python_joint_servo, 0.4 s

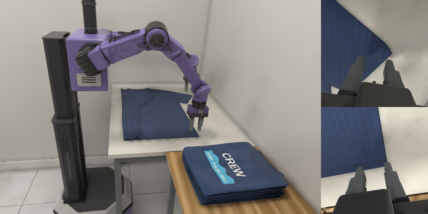R joints 120 11 9 84 -10 -46 -65, 559 -256 50, 0 0 -100, 100 -1 0, 34. L joints 96 -3 -11 34 33 -75 106, 671 254 51, -1 0 -100, 100 -1 -1, 36. Torso joints 767. Base. Camera 192 -1204 638, 17 88 -44, 99 -16 6
right.servo_j([2.103, 0.192, 0.163, 1.466, -0.173, -0.794, -1.134])
right.gripper.move(0.034)
left.servo_j([1.681, -0.048, -0.190, 0.592, 0.583, -1.303, 1.855])
left.gripper.move(0.036)
torso.move(0.767)
base.move(0.000, 0.000, 0.000)

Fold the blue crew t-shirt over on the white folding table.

right.servo_j([2.009, 0.171, 0.162, 1.416, -0.194, -0.734, -1.140])
left.servo_j([1.479, -0.012, -0.183, 0.315, 0.589, -1.375, 1.904])
left.gripper.move(0.033)
